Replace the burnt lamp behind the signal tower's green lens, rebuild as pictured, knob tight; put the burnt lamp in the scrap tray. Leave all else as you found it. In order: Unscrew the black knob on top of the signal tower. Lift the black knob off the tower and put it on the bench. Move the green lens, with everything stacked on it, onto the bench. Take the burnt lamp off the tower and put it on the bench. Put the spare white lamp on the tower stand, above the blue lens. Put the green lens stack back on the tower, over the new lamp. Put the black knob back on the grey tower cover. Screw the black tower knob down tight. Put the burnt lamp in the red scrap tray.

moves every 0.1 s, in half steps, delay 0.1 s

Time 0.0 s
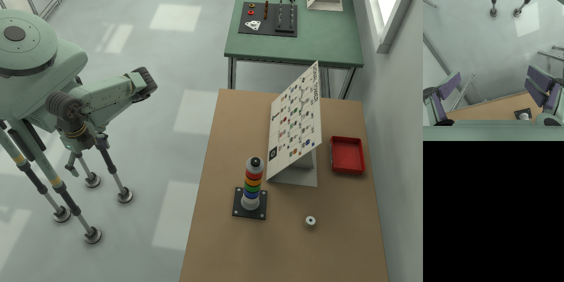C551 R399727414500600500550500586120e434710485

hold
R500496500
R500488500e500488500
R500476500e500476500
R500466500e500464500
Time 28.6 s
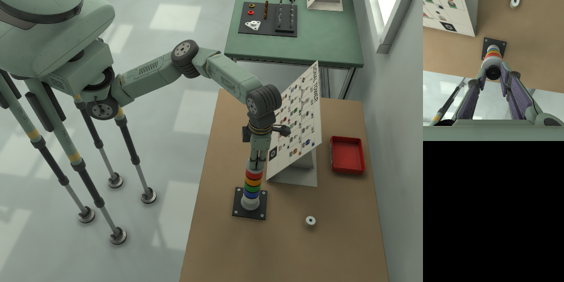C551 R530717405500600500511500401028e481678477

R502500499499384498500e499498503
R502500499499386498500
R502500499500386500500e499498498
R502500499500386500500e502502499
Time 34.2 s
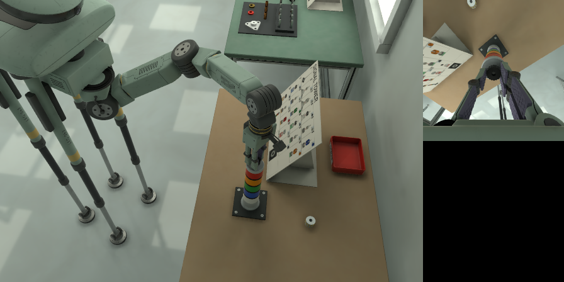C551 R530717405500600500433500425028e481678477

R501498497500384500500e495492498
R501498497499384498500e503504501
R501498497499384498500e504508500
R502498499499384498500
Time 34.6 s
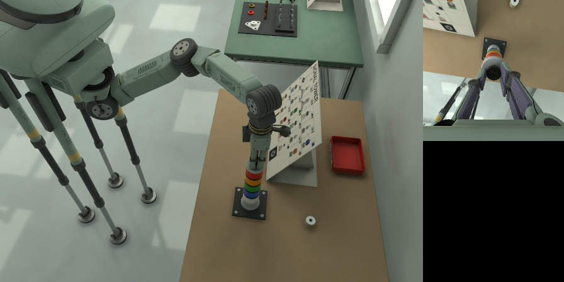C551 R530717405500600500511500401028e480677477

R502498499499386498500e499498498
R502498499500382500500e500502500
R502498499500382500500
R502496499499384498500e500498500
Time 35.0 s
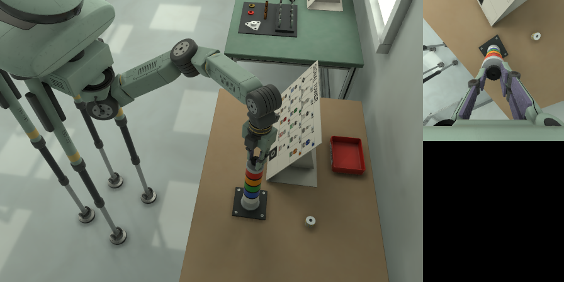C551 R530717405500600500580500440028e480677477

R502494499499386498500e502502499
R502494499500402500500
R502496499500422500500
R500498500500456500500
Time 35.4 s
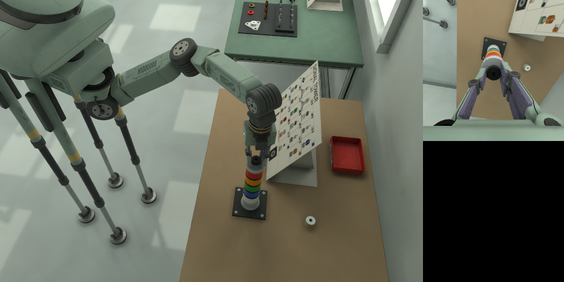C551 R530716405500600500599500511028e480676477

R501500502500484500500
hold
hold
R501484502500502500500
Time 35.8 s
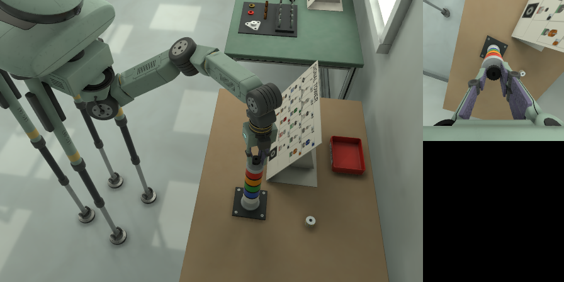C551 R530716405500600500597500523028e479675476

R499470507500508500500
R494474527500530500500
R490490548500554500500
R490502561500570500500
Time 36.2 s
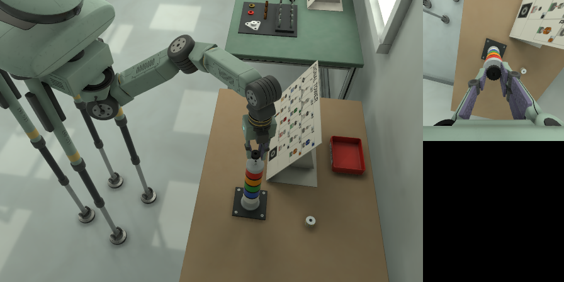C551 R529711408500600500600500509028e478674478

R487510566500576500500
R487526565501576502500
R487546566501576502500
R487570566501578502500
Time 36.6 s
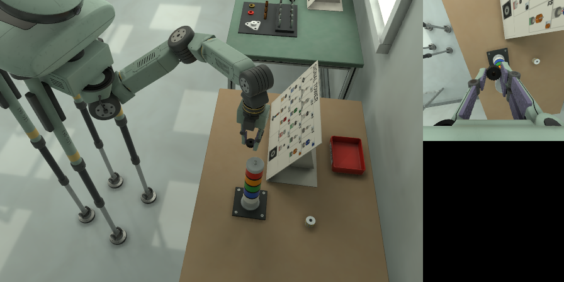C551 R527715422501600500590499456028e477676493

R487584565500576500500e502558580
R486594558500574500500e501566574
R486598552500574500500
R484606544503578501500
